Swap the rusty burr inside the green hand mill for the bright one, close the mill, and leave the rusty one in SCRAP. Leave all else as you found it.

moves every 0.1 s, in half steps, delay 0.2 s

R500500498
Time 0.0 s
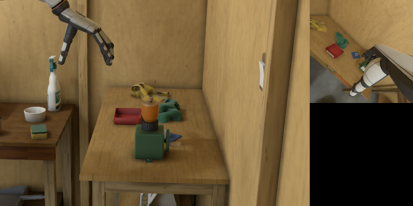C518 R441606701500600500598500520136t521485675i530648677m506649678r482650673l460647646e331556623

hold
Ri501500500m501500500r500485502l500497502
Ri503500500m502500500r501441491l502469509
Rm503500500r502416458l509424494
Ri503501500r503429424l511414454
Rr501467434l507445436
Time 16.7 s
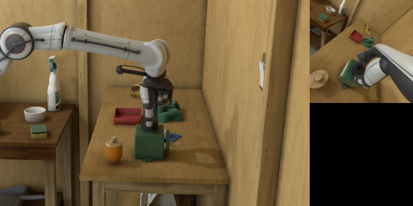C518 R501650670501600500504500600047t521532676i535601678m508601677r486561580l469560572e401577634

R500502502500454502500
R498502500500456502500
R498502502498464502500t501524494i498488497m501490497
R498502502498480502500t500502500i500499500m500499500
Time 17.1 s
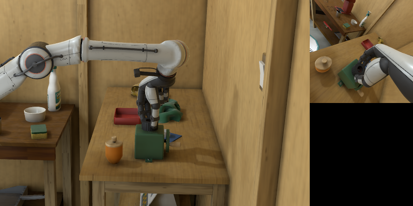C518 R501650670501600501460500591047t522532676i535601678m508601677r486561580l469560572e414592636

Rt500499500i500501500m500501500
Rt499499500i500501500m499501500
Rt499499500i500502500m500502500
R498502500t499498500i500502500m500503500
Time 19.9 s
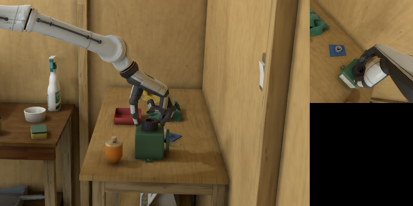C518 R501651670499600500597501526064t521523677i534609678m509609678r486557594l470555584e372560638

R498498500498548500500
R500498498498548500500
R500496498498554500500
R500498500498570500500
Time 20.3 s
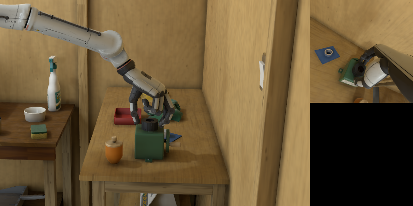C518 R501651671499600501599501486064t521523677i534609678m509609678r486557594l470555584e371560640

R500498500498582500500
R500498500496586500500
R500498498496584500500
R498498498498582502500
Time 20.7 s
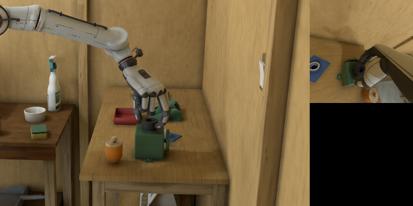C518 R501651670500600501577501436064t521523677i534609678m509609678r486557594l470555584e377563646

R498500498498578502500
R500500498498576502500t500501500i500499500
R500500500500566502500t500505500i500495500m500496500
R498502500500552502500
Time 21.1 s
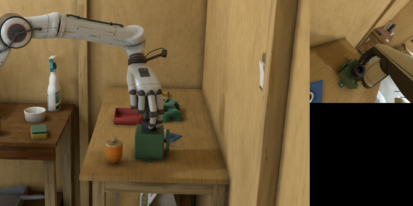C518 R501651670501600500526500403064t521523677i534609678m509609678r486557594l470555584e391573655

R498500498500542502500t500505500i500495500m500496500
R498500496500540504500t500504500i500495500m500496500
R498500496500538502500t500504500i500495500m500496500
R498502498500532502500t500499500i500499500m500496501
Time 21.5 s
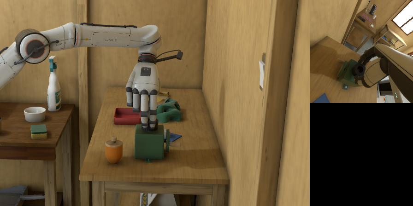C518 R501650670501600500487500401055t521528677i534604678m509605677r486557594l470555584e404586661

R498502498502518502500m500496501
R498502498502506500500t501507499i499496499m500498499r500500499
Rt502515498i499492499m500495498r500500496l500501497
R498500500500494502500t502523496i499489498m500492497l501501496
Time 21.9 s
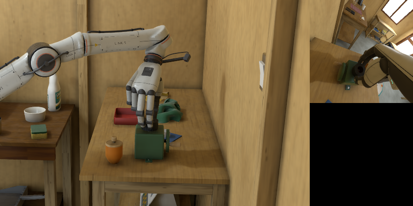C518 R501651670500600500469500405053t521527677i534602678m509602679r486557594l470555584e412598662

R498500498500478502500t502521496r500500496
R498500498500466500500t501521496i499488498m499490498r500500496l501501496
R498500498500460498500r500500496
R498500498500460498500r500501496l500501497
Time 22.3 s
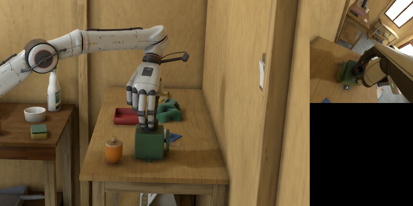C518 R501651670499600500479499402049t522530677i534601678m509601678r486557589l470556580e410595662

R498500498500458498500m500492497r500501496l500501497
R498500498500446498500
R498500498502432500500r499501496l500501497
R498500498502426500500
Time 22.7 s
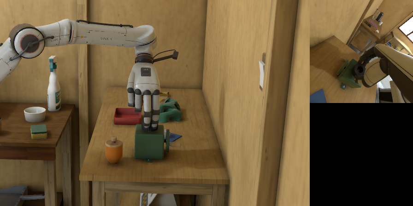C518 R501651670499600499512499401049t521530677i534600678m508600678r486557584l470558576e400582659

R498500498500420498500r499501497l500501497
R498500500500418498500
R498500498502416498500r500502499
R496500498502414498500
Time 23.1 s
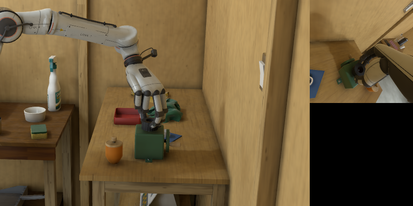C518 R501651670499600499558500419049t521530677i534600678m509601677r486558581l469559574e385568652

R496502498502420498500
R496502498502434498500r500502499
R496502498502446498500
R498502498502450500500
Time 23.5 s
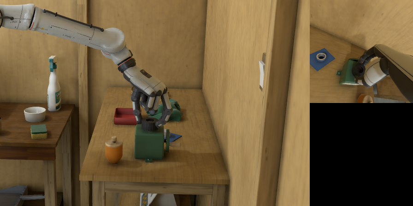C518 R501650670499600499597501475049t521530677i534601678m509601677r486560580l469559572e373561643

R498502498502452500500
R498502498502454500500
R498502498502454500500
R498502498502454500500
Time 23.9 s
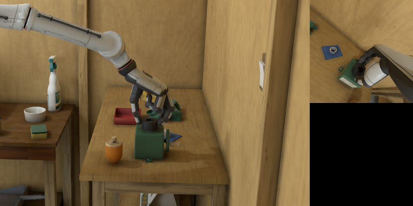C518 R501650670500600499600500508049t520530677i534600678m509601677r486561579l469559572e371560639

R498502498502456500500
R498502498502454500500
R498502498502448502500
R498502498502446502500
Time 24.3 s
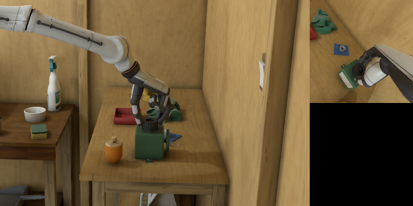C518 R501650670500600499589500545049t520530677i534600678m509601677r486561579l469559572e373560637

R498502498502446500500
R498502498502438500500
R498502498502428502500
R500502498500424502500
